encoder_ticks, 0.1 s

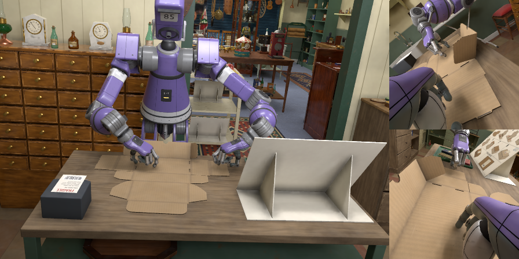R joints 58 22 -29 85 70 -88 -37, 476 -68 12, -26 8 -96, 31 95 0, 43, tips 16 7 119, 15 87 120, 6 43 74, -10 40 66. L joints 60 53 -40 80 106 -74 -79, 477 255 14, 1 -15 -99, -9 98 -15, 25, tips 16 -20 106, 16 -74 108, 6 -44 75, -10 -40 66. Torso joints 447. Base. Camera 1776 22 630, -94 7 -33, 5 100 7
2708,2297,1720,3015,2844,1050,1629,43,16,7,119,15,87,120,6,43,74,-10,40,66,2731,2653,1592,2955,3249,1204,1153,25,16,-20,106,16,-74,108,6,-44,75,-10,-40,66,447,0,0,2048

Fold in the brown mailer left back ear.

2702,2296,1718,3007,2841,1056,1622,28,13,9,119,15,82,120,6,43,74,-10,40,66,2729,2646,1590,2943,3244,1207,1144,24,17,-20,106,16,-75,108,7,-44,75,-9,-40,66,447,0,0,2048
